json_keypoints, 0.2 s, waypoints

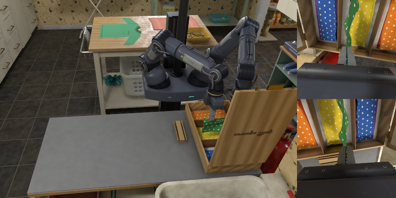R 571 42 157, 17 0 -99, 99 1 17, 2. L 571 166 158, 17 0 -99, -99 -1 -17, 2. Base. Camera 1399 -353 946, -78 9 -62, 10 99 2
{"right": {"points": [550.9, 42.1, 275.5, 560.7, 42.1, 155.4, 582.1, 42.3, 159.1]}, "left": {"points": [550.5, 165.6, 275.9, 560.1, 165.7, 155.8, 581.5, 165.9, 159.5]}, "base": [0.0, 0.0, 0.000]}

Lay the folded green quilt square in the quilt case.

{"right": {"points": [555.5, 41.6, 251.5, 567.1, 41.7, 131.6, 586.7, 41.9, 135.2]}, "left": {"points": [554.1, 164.7, 251.6, 566.3, 165.3, 131.8, 586.0, 165.4, 135.5]}}
